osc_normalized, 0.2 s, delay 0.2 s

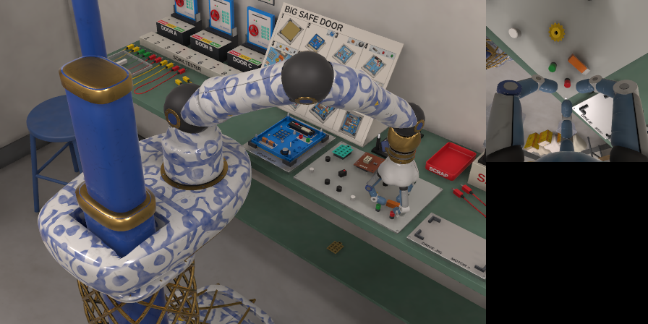R 355 -374 36, 0 0 -100, 38 -93 0, 32, tips 0 -24 132, 21 12 132, -21 12 133. Base. Camera -719 -900 1061, 57 54 -61, 68 -73 -2

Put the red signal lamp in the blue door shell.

[0.003, 0.003, -0.004, 0.000, 0.000, 0.000, 0.54, 0.000, 0.000, 0.000, 0.000, 0.000, 0.000, 0.000, 0.000, 0.000, 0.000, 0.000, 0.000]
